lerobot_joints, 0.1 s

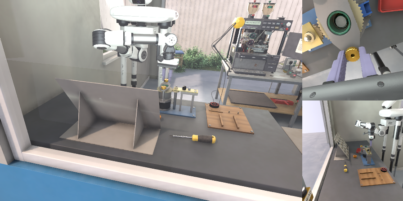R joints 24 108 -72 132 -65 90 -59, 462 242 169, 0 0 -100, -17 -99 0, 25. Torso joints 624. Base. Camera 1499 366 517, -89 -18 -43, -22 97 4
{"j1.pos": 23.6, "j2.pos": 108.5, "j3.pos": -72.5, "j4.pos": 132.2, "j5.pos": -64.9, "j6.pos": 90.1, "j7.pos": -58.8, "grip.pos": 23, "t1.pos": 623.7, "forward.pos": 0.0, "left.pos": 0.0, "turn_left.pos": 0.0}

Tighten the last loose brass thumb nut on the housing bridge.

{"j1.pos": 24.0, "j2.pos": 109.2, "j3.pos": -72.6, "j4.pos": 132.4, "j5.pos": -64.6, "j6.pos": 89.1, "j7.pos": -28.0, "grip.pos": 8, "t1.pos": 623.1, "forward.pos": 0.0, "left.pos": 0.1, "turn_left.pos": 0.0}
